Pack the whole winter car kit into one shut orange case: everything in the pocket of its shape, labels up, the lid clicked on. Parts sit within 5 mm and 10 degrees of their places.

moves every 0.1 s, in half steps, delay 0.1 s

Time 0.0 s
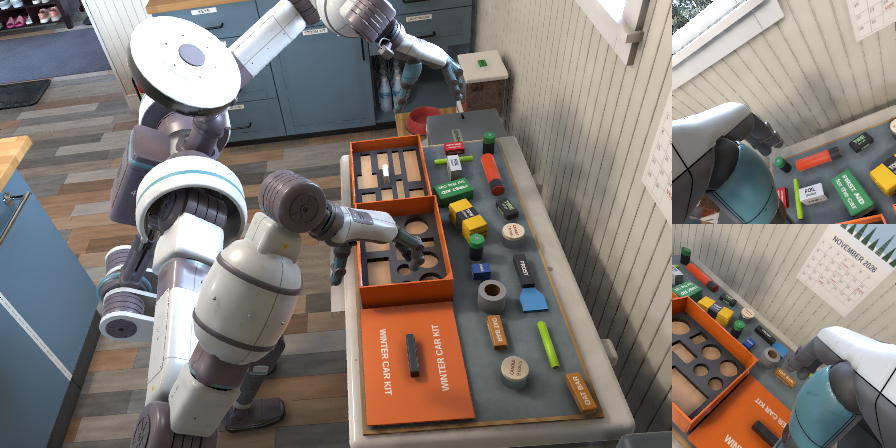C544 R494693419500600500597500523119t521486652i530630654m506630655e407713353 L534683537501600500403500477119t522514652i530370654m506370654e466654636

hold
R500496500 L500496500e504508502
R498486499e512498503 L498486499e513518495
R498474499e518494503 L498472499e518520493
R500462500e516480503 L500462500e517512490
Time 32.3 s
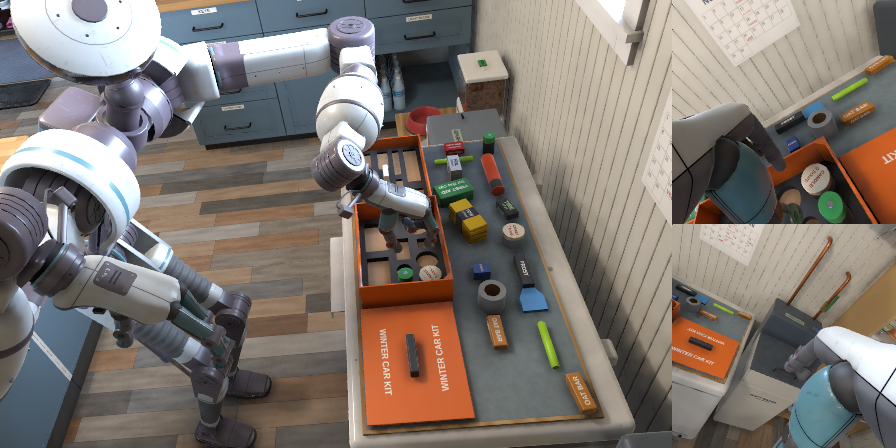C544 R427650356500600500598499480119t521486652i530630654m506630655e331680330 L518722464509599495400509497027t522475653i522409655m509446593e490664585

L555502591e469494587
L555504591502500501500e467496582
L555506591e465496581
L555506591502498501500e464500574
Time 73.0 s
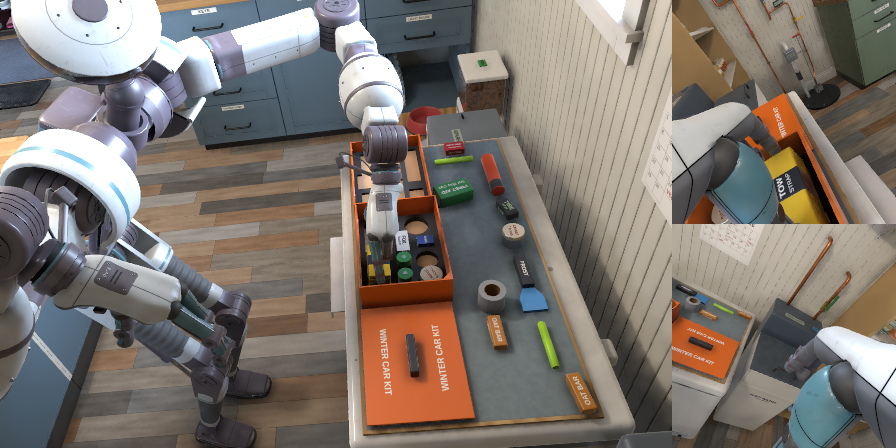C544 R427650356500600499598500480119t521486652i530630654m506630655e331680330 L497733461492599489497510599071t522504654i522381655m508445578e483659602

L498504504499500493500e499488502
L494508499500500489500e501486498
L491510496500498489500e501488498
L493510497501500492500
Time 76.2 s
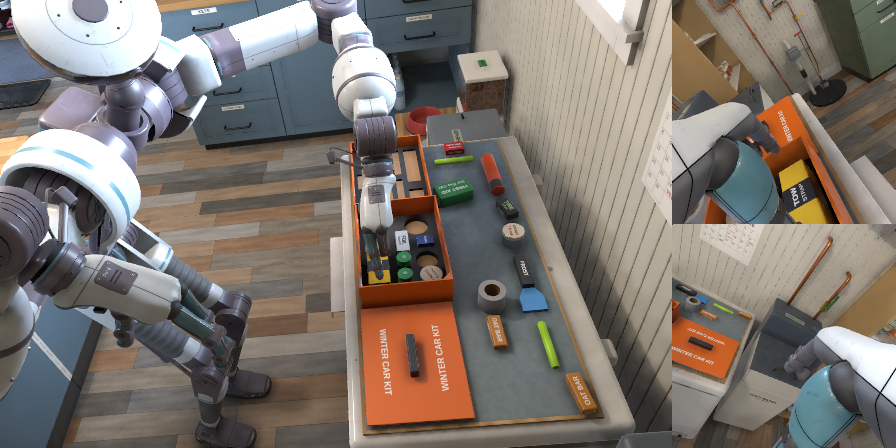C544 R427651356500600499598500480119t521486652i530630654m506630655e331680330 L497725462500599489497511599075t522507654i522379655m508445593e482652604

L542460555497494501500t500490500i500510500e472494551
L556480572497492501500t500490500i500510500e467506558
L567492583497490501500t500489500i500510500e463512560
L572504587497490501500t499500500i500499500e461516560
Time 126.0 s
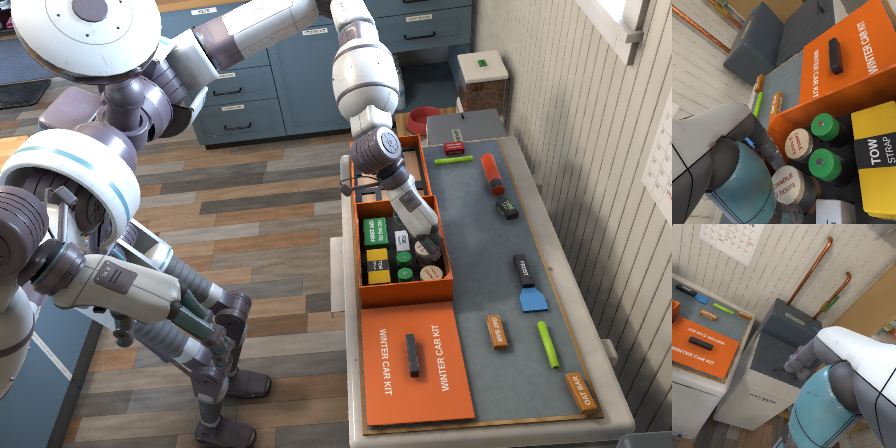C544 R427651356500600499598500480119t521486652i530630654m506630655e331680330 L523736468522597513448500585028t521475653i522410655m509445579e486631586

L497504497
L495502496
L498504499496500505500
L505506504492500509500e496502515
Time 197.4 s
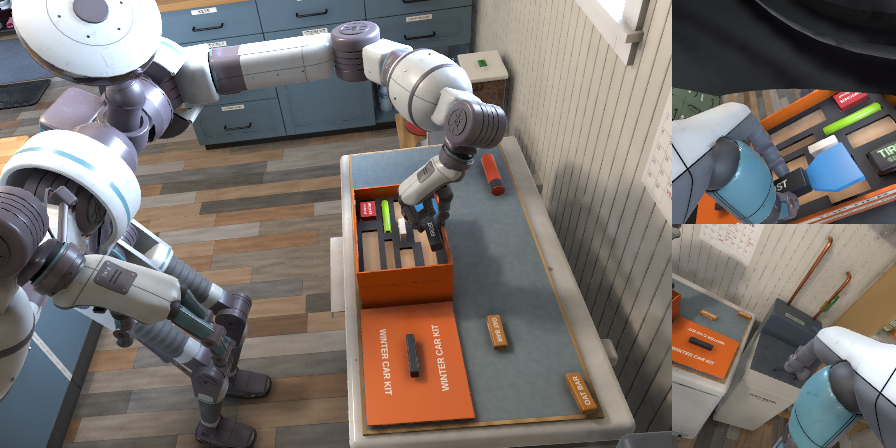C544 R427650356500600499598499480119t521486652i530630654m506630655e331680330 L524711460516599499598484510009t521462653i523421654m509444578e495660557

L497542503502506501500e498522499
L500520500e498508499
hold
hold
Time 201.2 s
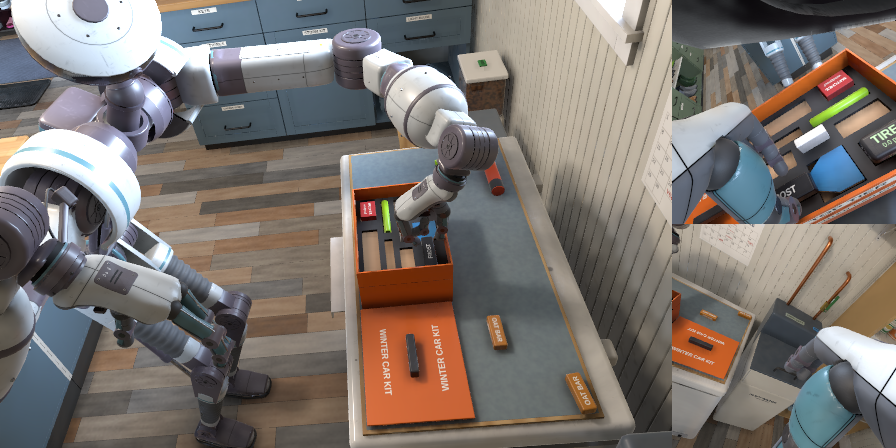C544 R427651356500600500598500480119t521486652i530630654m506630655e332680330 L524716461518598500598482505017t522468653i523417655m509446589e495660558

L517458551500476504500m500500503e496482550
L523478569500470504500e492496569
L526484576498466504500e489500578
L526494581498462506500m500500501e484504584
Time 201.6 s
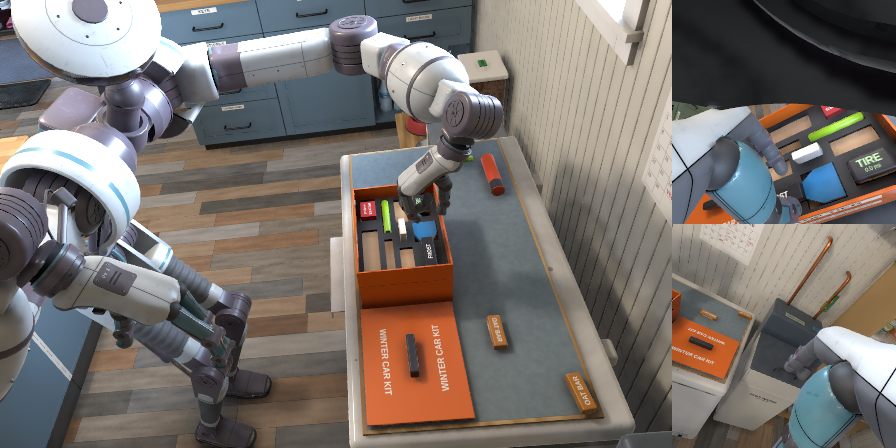C544 R427650356500600500598499480119t521486652i530630654m506630655e332680330 L527708472516599503596484523017t522468653i523416655m509446592e493658571

L525502580499462506500e484506578
L525506580500464504500e480508578
L527510579498464504500e479510576
L529508580497462503500e473508578
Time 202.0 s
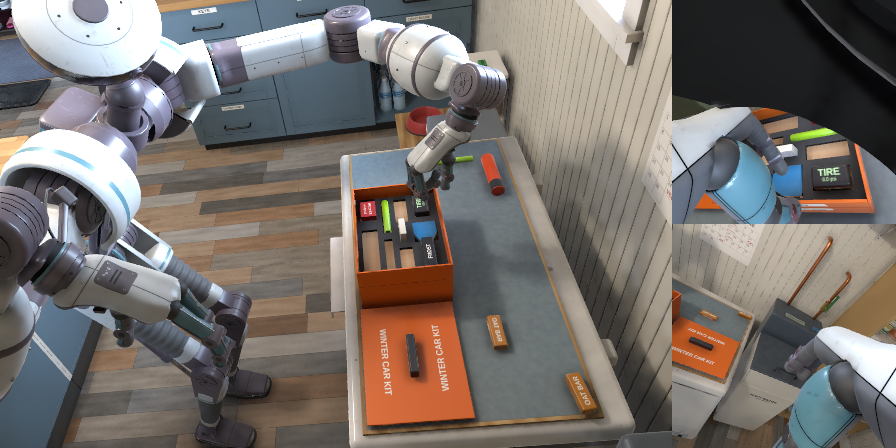C544 R427650356501600500598499480119t521486652i530630654m506630655e332680330 L532708489511599506587487548017t522468653i523415655m509446593e489659588

L526514581498462506500e473512573
L526510581498462504500e469508574
L525514580497464503500e468510571
L525510580497464503500e463508571
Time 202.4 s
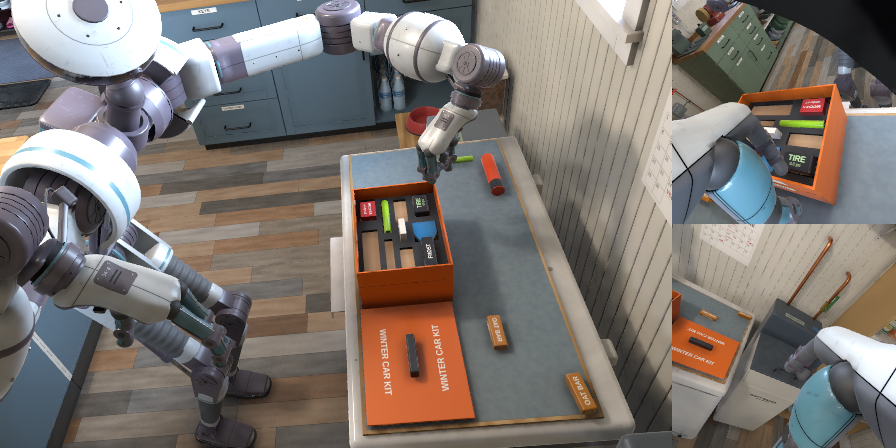C544 R427650356500600500598499480119t521486652i530630654m506630655e332680330 L538711507507600506570491571017t522468653i523415655m509446593e482661603

L525514580497462503500e462510569
L526512581497462503500e461504566
L526512581497464503500
L526512581497464501500
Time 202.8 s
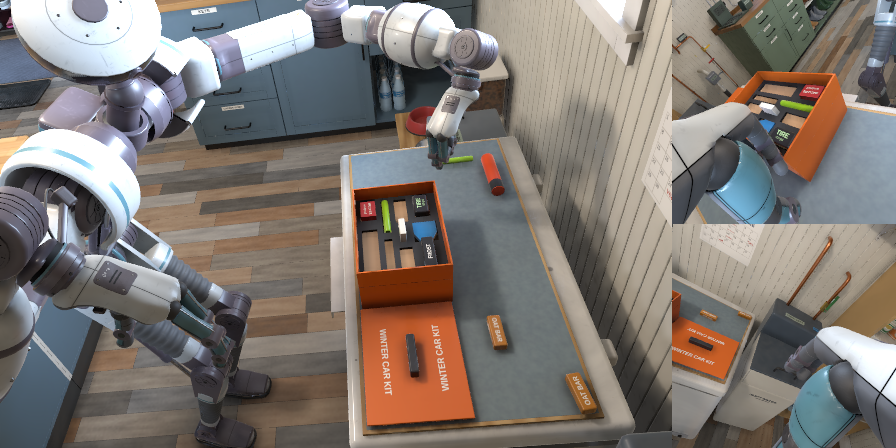C544 R427650356500600500598499480119t521486652i530630654m506630655e332680330 L543713524503600505548494588017t522468653i523415655m509446593e474663617

L526516581497462501500
L526518581496462500500e457504555
L525522580496464500500e456502553
L525524580496464500500e457506549
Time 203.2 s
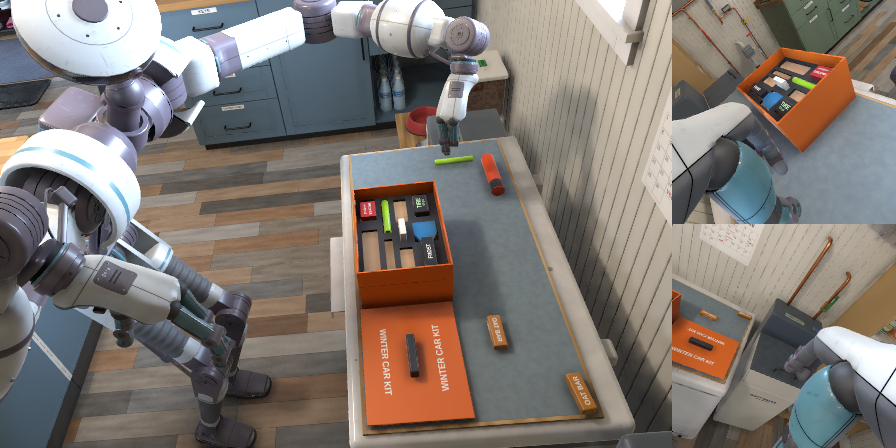C544 R427650356500600500598499480119t521486652i530630654m506630655e331680330 L548717541501600502522498597017t522468653i523415655m509446593e465664628

L523532577496464500500e456510547
L522538570496466500500
L520542561498472499500
L512548542498482499500
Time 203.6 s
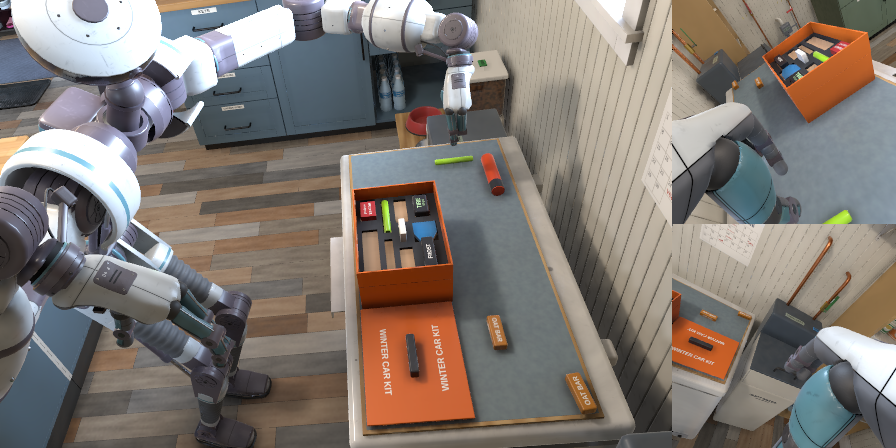C544 R427650356500600499598499480119t521486652i530630654m506630655e332680330 L553724557499600499497501600017t522468653i523415655m509446593e458667636

L508542523498490499500
L503528508
L501510503501498498500
L498500499
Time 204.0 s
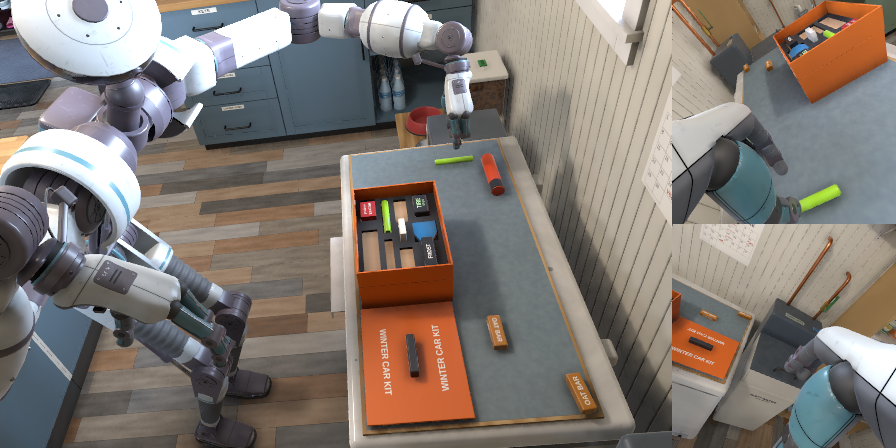C544 R427650356500600499598500480119t521486652i530630654m506630655e332680330 L555731561500600498490502600017t522468653i523415655m509446593e456669637

hold
L500502500
L502524501
L502548501e502512496
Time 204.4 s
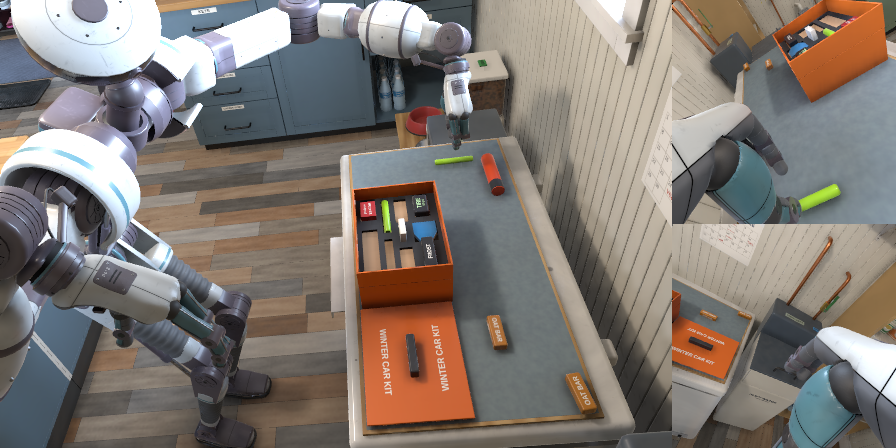C544 R427650356500600499598500480119t521486652i530630654m506630655e332680330 L554732561500600499490501599017t522468653i523415655m509446593e456670637

L500562500e502514496
L500560500
L498550499498500499500
L500536500
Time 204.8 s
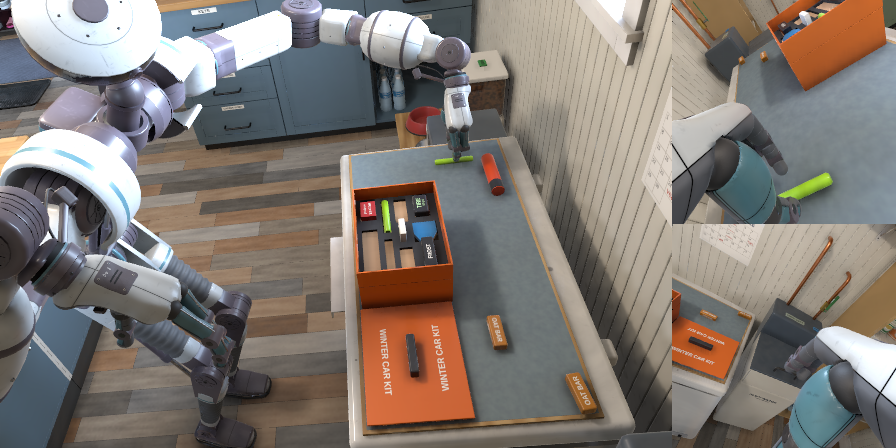C544 R427650356500600499598500480119t521486652i530630654m506630655e332680330 L555744561500600498490502599017t522468653i523415655m509446593e457673636

L500520500
hold
hold
Lt500498500i500501500
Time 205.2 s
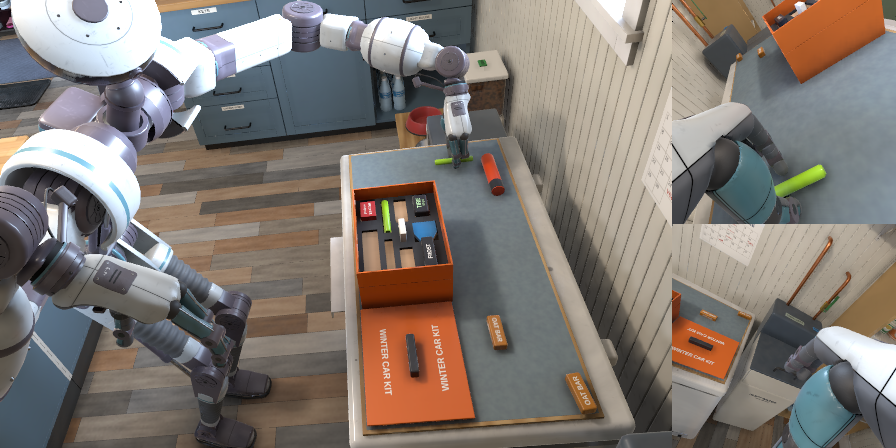C544 R427650356500600499598500480119t521486652i530630654m506630655e332680330 L554747561501600498490502599018t522469653i523415655m509446593e457674636

Lt500495500i500504500
hold
Lt500494500i500504500
Lt499494499i500504500
Li500504500
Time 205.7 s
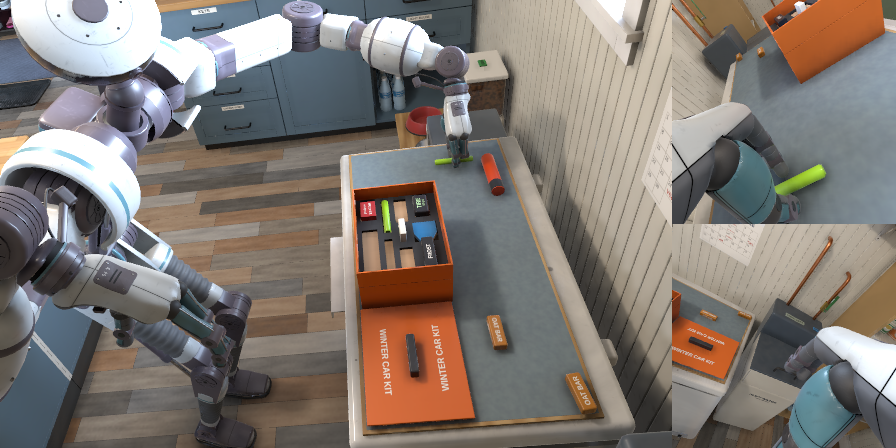C544 R427650356500600499598500480119t521486652i530630654m506630655e332680330 L554747562501600498490502599012t522465654i523420655m509446593e457674636

Lt500495500i501504500
Li500504500
Lt500497500i500504500
Lt500495500i500504500
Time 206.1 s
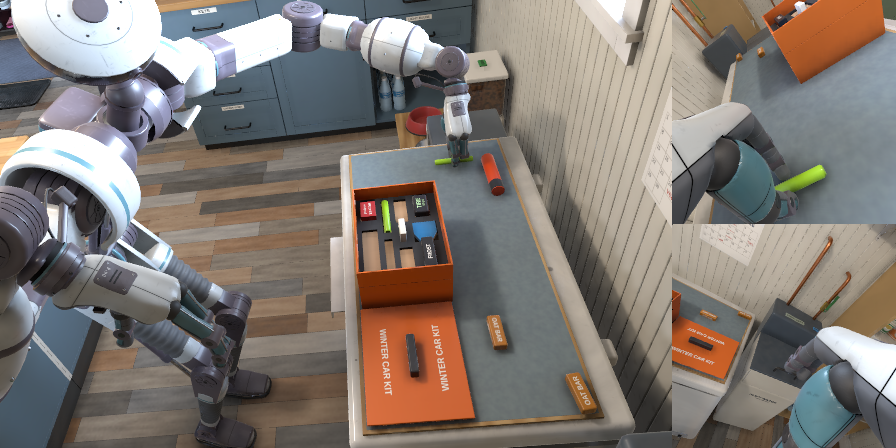C544 R427650356500600499598500480119t521486652i530630654m506630655e332680330 L554747561501600498490502599005t521460654i524424655m509446593e457674636

Lt500494499i500504500
Lt500497500i500499500
Lt501497499i501503499
Lt501494498i501507498m500500497
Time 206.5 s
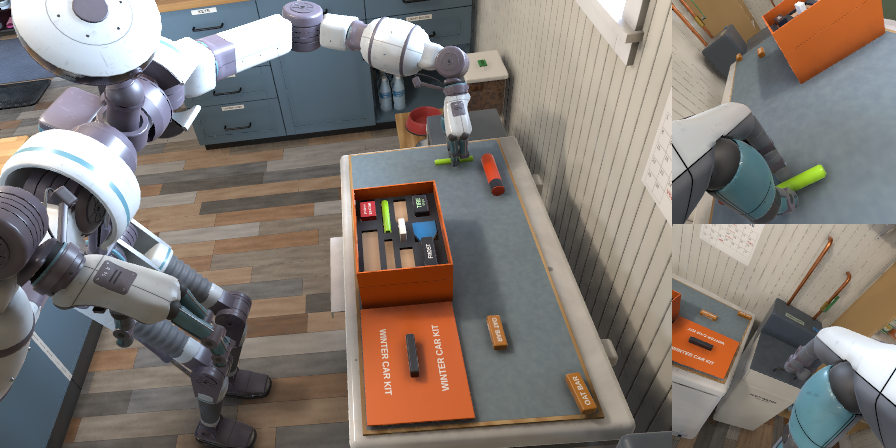C544 R427650356500600499598500480119t521486652i530630654m506630655e332680330 L554747561501600498490502599002t521458654i524426655m509446593e457674636

L500500500t501491497i502510497m500501496
L500486500
L501468498t501491497i502510497m500500496
L498446495500498500500i501509497m500500496
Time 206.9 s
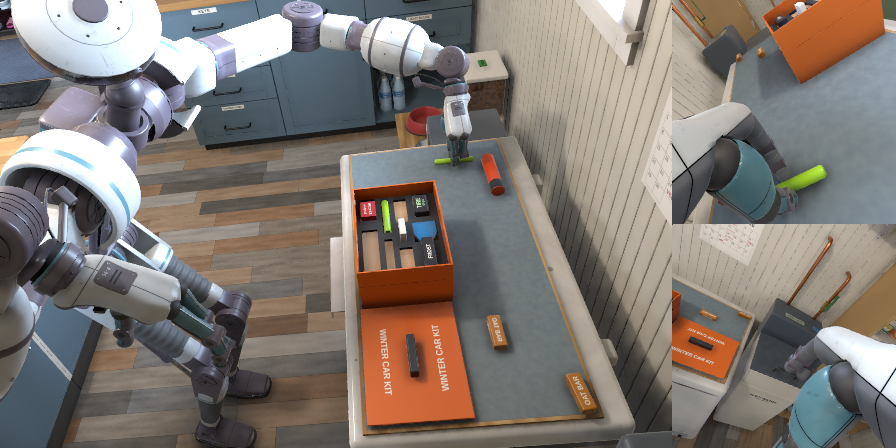C544 R427650356500600499598500480119t521486652i530630654m506630655e332680330 L554746561501600498490502599000t521457653i525427655m509447589e456674636

L493432486500494500500m500500496e493470510
L484424471500488500500m500500496e489464515
L479424458501482503500
L469432441501474503500m500500496
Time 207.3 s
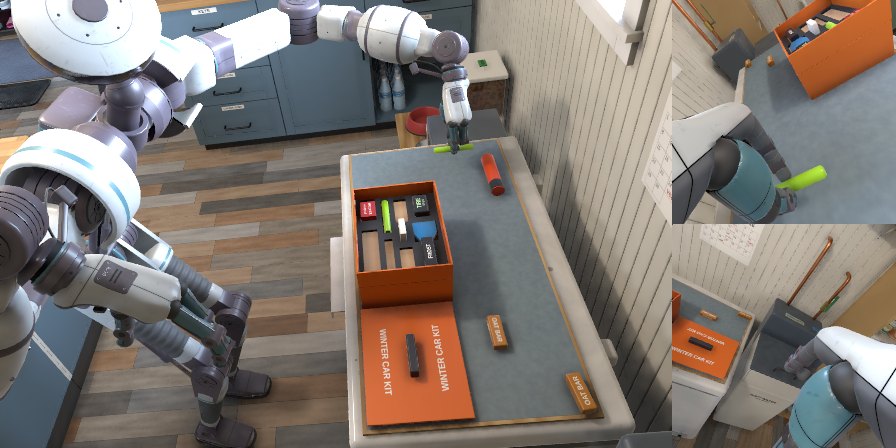C544 R427650356500600499598500480119t521486652i530630654m506630655e332680330 L552731557501600498484502599000t521457653i524428655m509446584e454667639

L463438428499468502500
L458450419498466504500m500499497e492474509
L457460417498464504500e499474502
L458470415498462504500e503478499
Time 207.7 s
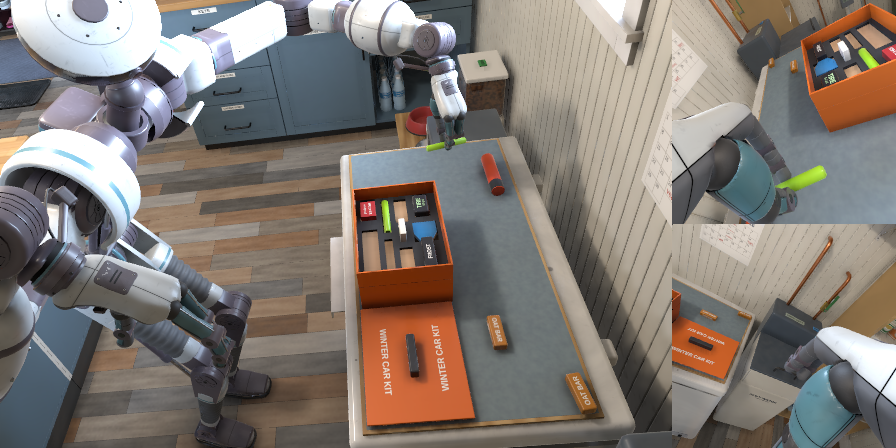C544 R427650356500600499598500480119t521486652i530630654m506630655e332680330 L544719541499600498462501592000t521457653i524428655m509446580e453662641

L458476415497462501500m500499498e507482494
L456482414497462501500e514484488
L458482415497462501500
L457488417497462503500
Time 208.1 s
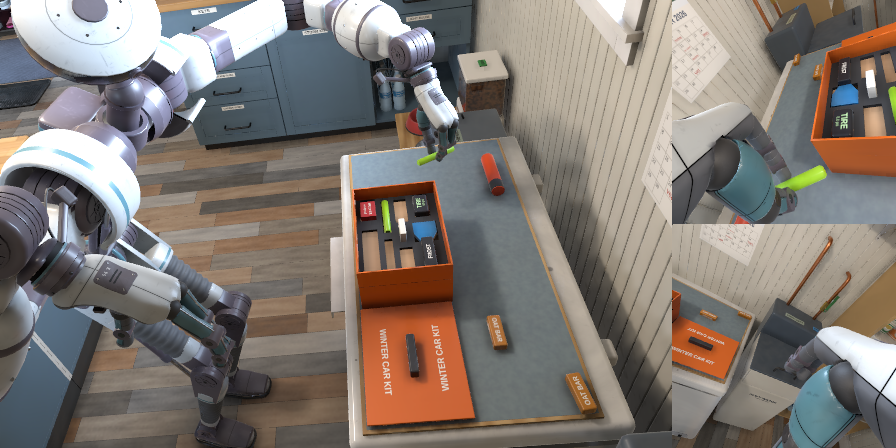C544 R427650356500600499598500480119t521486652i530630654m506630655e332680330 L535714523498600496438502578001t521457653i524428655m509444578e456658638

L457488417497462503500
L456494416497462501500
L456494414497462501500e548492449
L456494414497462501500e552490440
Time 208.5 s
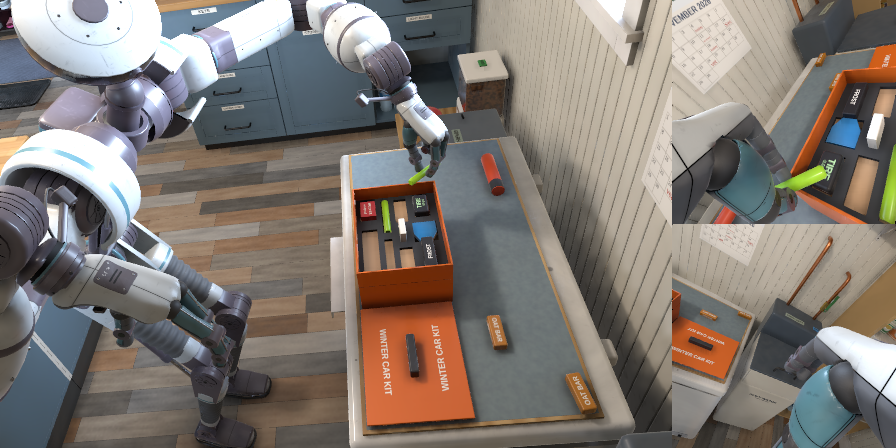C544 R427650356500600499598500480119t521486652i530630654m506630655e332680330 L526712505498600494419502558001t521457653i524428655m509444578e464657630

L456492414497462501500e557494429
L456490414497462501500e560496417
L456498416497462503500e560498410
L456494414497462501500e560496400
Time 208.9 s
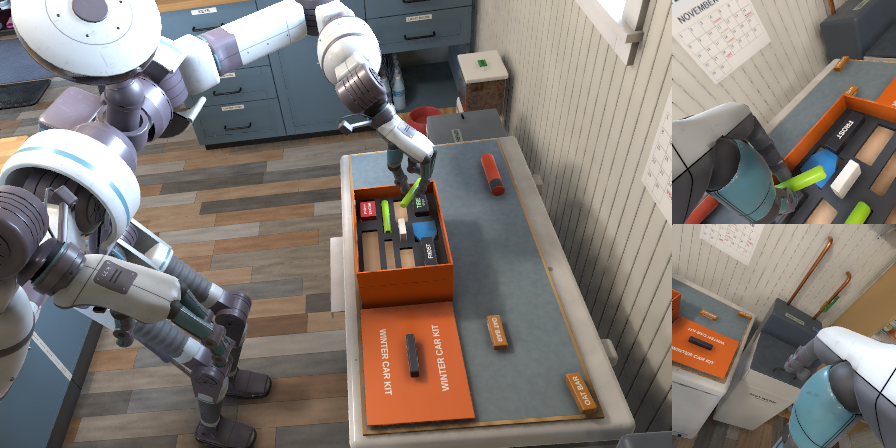C544 R427650356500600499598500480119t521486652i530630654m506630655e331679330 L517711487498600491406501534001t521457653i524428655m509444578e476656613

L456500414497462501500e559498386
L458504415497464501500e554500379
L458514421499466502500e547508381
L464524432500470500500e537514394
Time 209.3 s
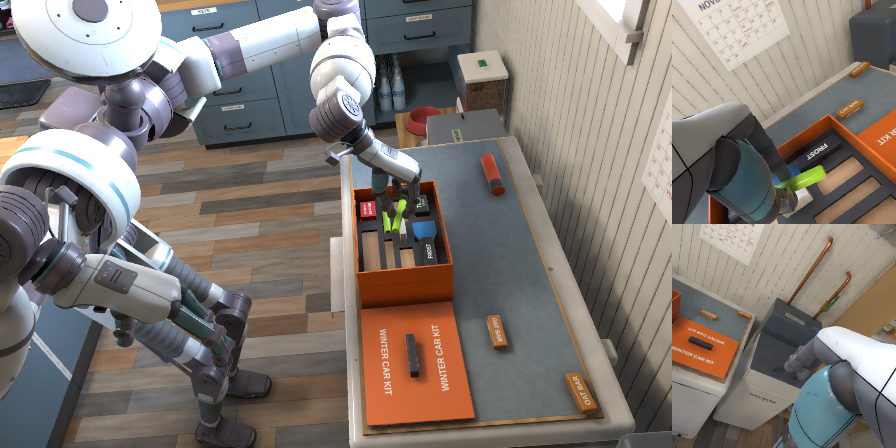C544 R427650356500600499598500480119t521486652i530630654m506630655e332679330 L508711469500599488400500507001t521457653i524428655m509444578e488657590

L471536446498476499500e525522415
L483542469498486499500e513524449
L493538486500494500500
L498524499
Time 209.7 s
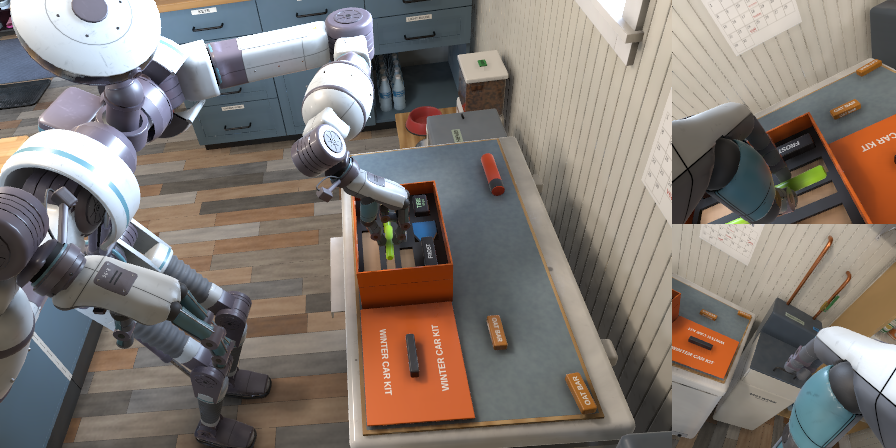C544 R427651356500600499598500480119t521486652i530630654m506630655e332680330 L503719459502599487400501492001t521457653i524428655m509444578e492661578

hold
hold
hold
L501510498500498500500
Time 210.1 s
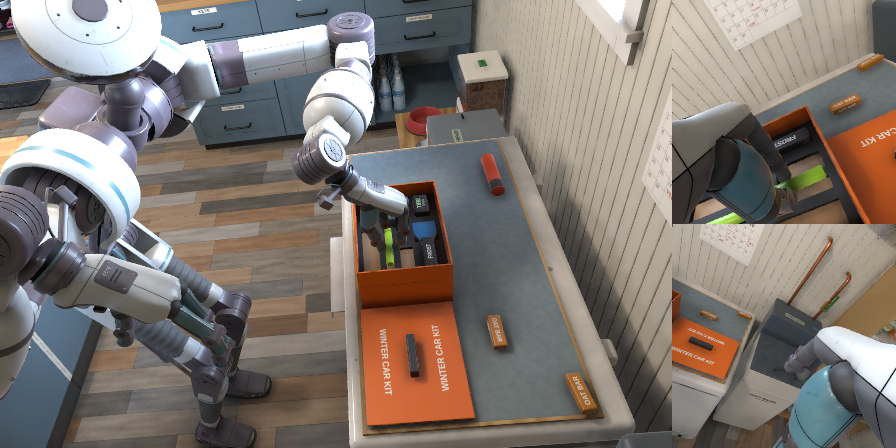C544 R427650356500600499598500480119t521486652i530630654m506630655e331680330 L503721459502599488400501492001t521457653i524428655m509444578e492662578

L503522499498496499500
L500524500
L500516500
L500508504
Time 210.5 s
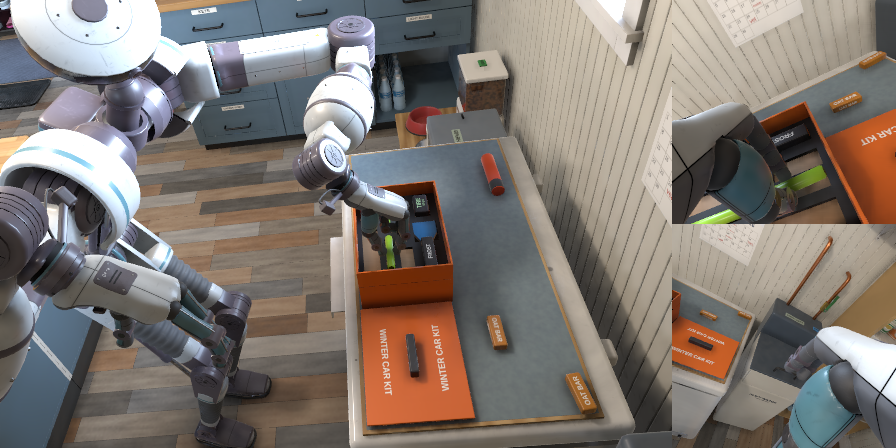C544 R427650356500600499598500480119t521486652i530630654m506630655e331680330 L503724459502599487400501490001t521457653i524428655m509444578e492665577

L499502506
L500500504
L499502502
L500502500
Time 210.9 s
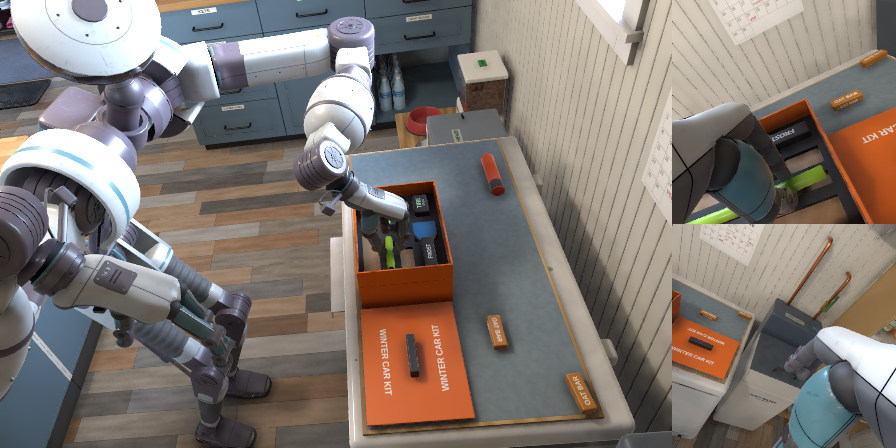C544 R427650356500600499598500480119t521486652i530630654m506630655e331680330 L503725459502599487400501490001t521457653i524428655m509444578e491665578

L501502498
Lt502491498
hold
hold
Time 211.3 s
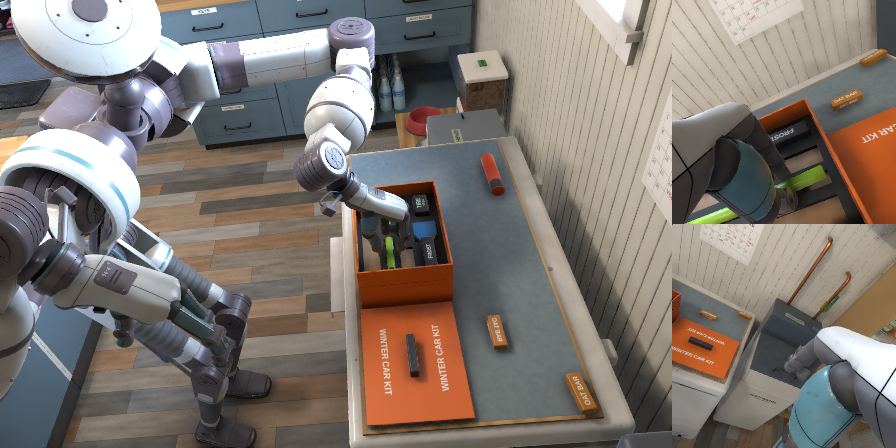C544 R427650356500600499598500480119t521486652i530630654m506630655e331680330 L503725459502599487400501490001t521458653i524428655m509444578e491666578

Lt501495499i501504499
Lt499500500i500499500
hold
Lt500501500
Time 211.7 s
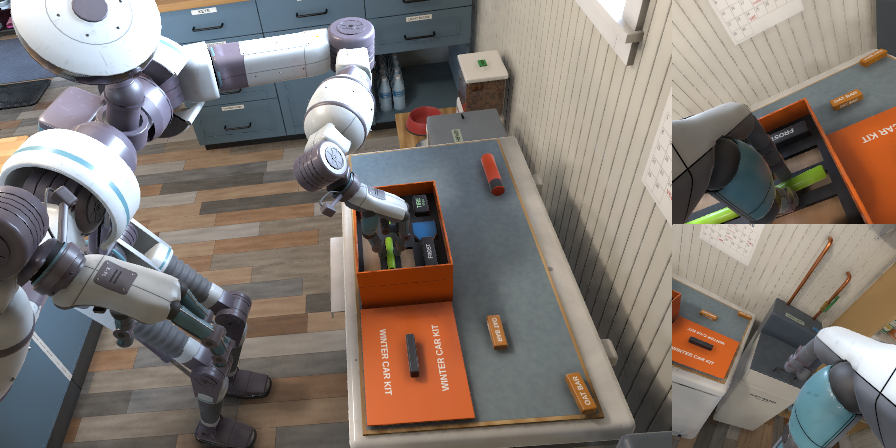C544 R427650356500600499598500480119t521486652i530630654m506630655e331680330 L503725459502599487400501490003t521458653i524426655m509444578e491666578

Li500499500
Lt501502500
Lt500505500i499495500m500500501
Lt500508500i499492500m500500502
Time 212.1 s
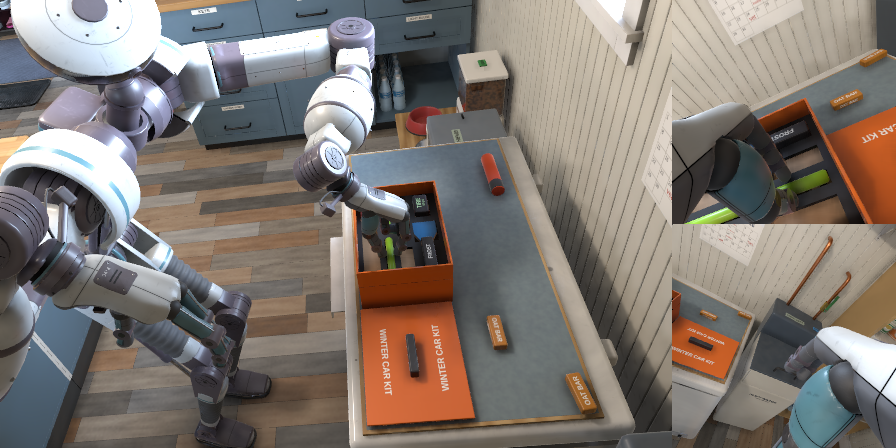C544 R427650356500600499598500480119t521486652i530630654m506630655e331680330 L503725459502599487400501490005t521460653i524425655m509444578e491666578

Lm500501508
Li499495500m500503508
Lm500502509
Lm500500506
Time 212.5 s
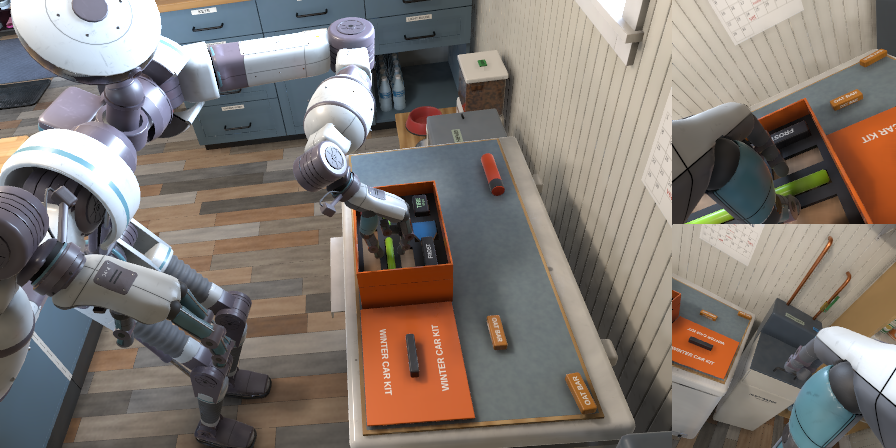C544 R427650356500600499598500480119t521486652i530630654m506630655e331680330 L503725459502599487400501490015t521467653i523417655m509447586e491666578

L500492500m500498505
L500476500m500500503e501480498
L507460494503500499500m500499503
L517450481504500500500
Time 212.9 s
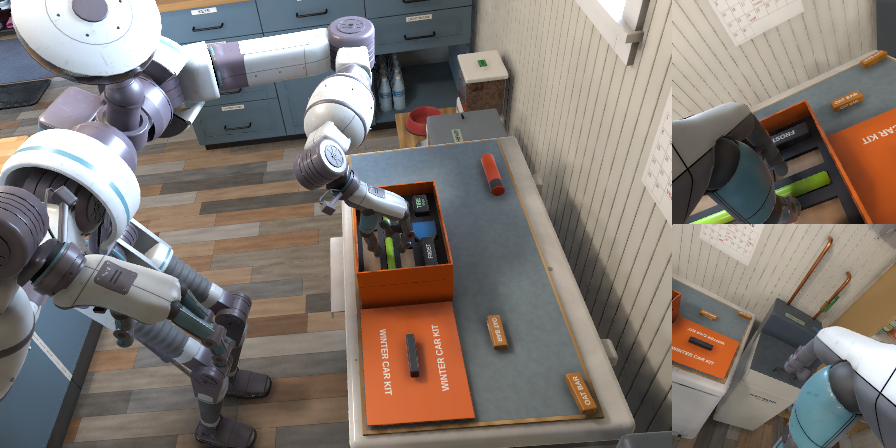C544 R427650356500600499598500480119t521486652i530630654m506630655e331680330 L503722459502599487400501490015t521467653i523417655m509446592e492662577

L534454462509502499500
L555464443513502499500e513464429
L569480430515502500500e513468414
L577492422518502499500e510476400
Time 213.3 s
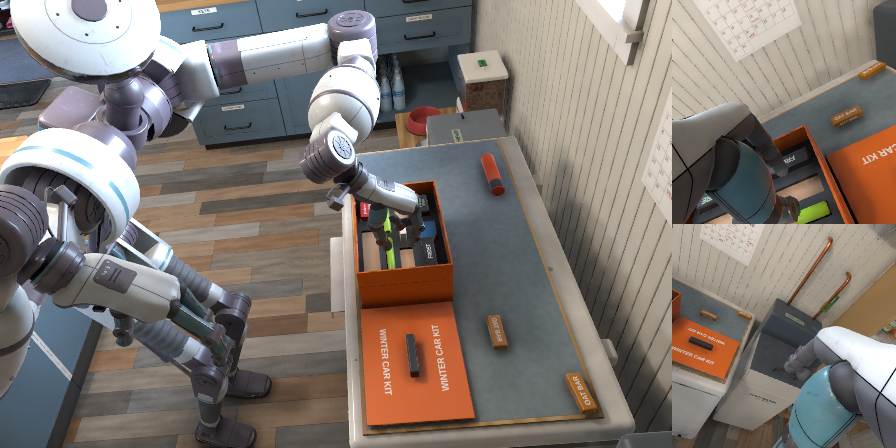C544 R427650357500600499598500480119t521486652i530630654m506630655e331680330 L512713450502600495400502491016t521467653i523417655m509445593e494655564

L580504419518502499500e506486394
L580508419518502499500e501488392
L578516420518504499500e495494389
L578520420517504496500e490498387
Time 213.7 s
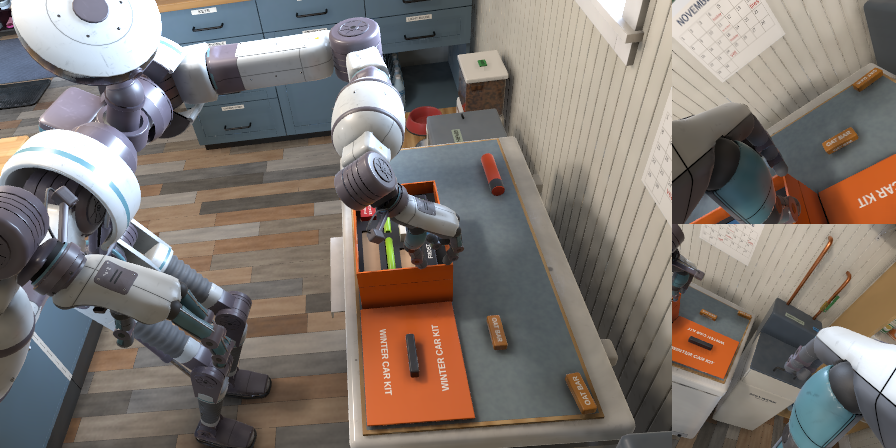C544 R427650356500600499598500480119t521486652i530630654m506630655e332679330 L529714434501600509400502493016t521467653i523417655m509445593e495653540

L578526420515504496500e484506384
L577532422515502496500e477514381
L569538430515502496500e472532388
L557546442513502495500e471560405
